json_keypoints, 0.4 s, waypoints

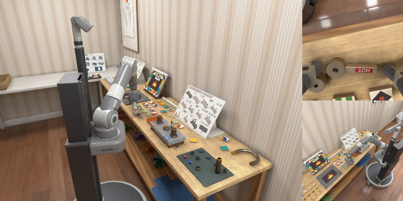R 269 586 24, 0 2 -100, -2 100 2, 104, tips 0 -65 176, 30 125 157, 0 63 178, -30 124 157. Base. Camera 159 -1099 822, 14 91 -39, 99 -16 -1
{"arm": {"points": [268.7, 583.9, 144.3, 270.1, 524.0, 23.1, 267.6, 648.2, 25.4], "thumb": [0.0, -64.9, 176.1], "index": [30.3, 124.8, 156.6], "middle": [0.0, 62.7, 178.4], "ring": [-30.3, 124.2, 157.3]}, "base": [0.0, 0.0, 0.000]}

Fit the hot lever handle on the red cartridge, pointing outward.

{"arm": {"points": [268.7, 583.9, 144.6, 270.0, 529.4, 23.6, 267.8, 642.9, 25.7], "thumb": [0.0, -58.4, 176.1], "index": [30.3, 125.0, 156.4], "middle": [0.0, 59.1, 178.4], "ring": [-30.3, 124.4, 157.1]}, "base": [0.1, 0.0, -0.001]}
